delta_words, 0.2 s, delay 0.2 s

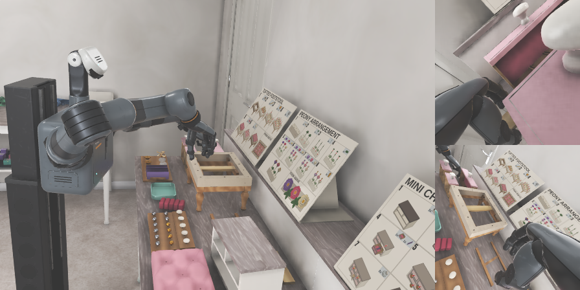R -26 456 1255, -1 100 0, 74 1 67, 42, tips 17 17 124, 26 76 125, 6 76 125, -13 40 67. L -47 735 2058, 2 100 -3, -100 2 -1, 52, tips 17 -12 124, 27 -81 125, 6 -81 125, -13 -40 67. Base. Camera 759, 3 32 95, 100 -8 0

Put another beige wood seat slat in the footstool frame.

R right 0 close 1t500500500i500500500r500500499 L down 10 tipaway 0t500500500i500500500m500500500r500500500
